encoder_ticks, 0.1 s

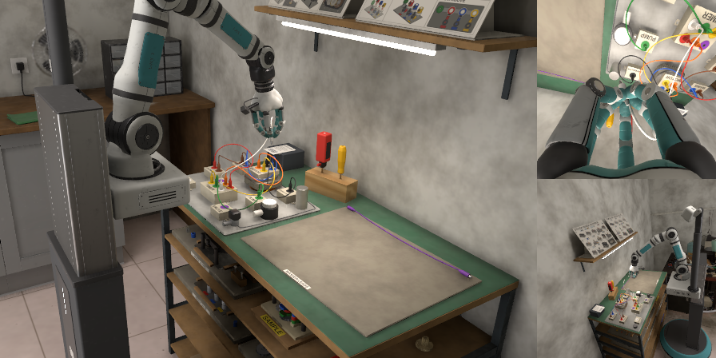R joints -13 9 116 -3 44 -37, 544 104 292, 19 1 -98, 60 79 13, 4, tips 0 -11 141, 9 -5 145, 7 7 145, -7 7 143, -10 -5 147. Torso joints 750. Base. Camera -358 -1290 817, 50 78 -38, 85 -53 2
1900,2149,3371,2017,2547,1622,4,0,-11,141,9,-5,145,7,7,145,-7,7,143,-10,-5,147,750,0,0,2048

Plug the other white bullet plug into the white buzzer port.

1818,2129,3390,2004,2546,1916,32,0,10,124,-30,10,101,-19,-27,101,18,-24,104,32,11,99,750,0,0,2048
